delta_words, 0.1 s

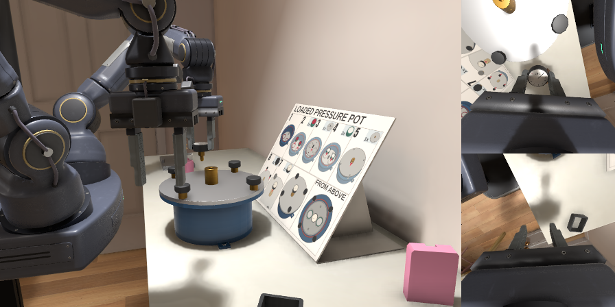R -104 134 472, 0 100 0, 100 0 -8, 47. L -79 161 853, 0 100 0, -96 0 28, 41. Base. Camera 327, -1 21 98, 100 3 0

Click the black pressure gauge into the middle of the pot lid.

R right 0 tipaway 0 L right 4 up 8 near 20 cw 9 close 10 B500500500
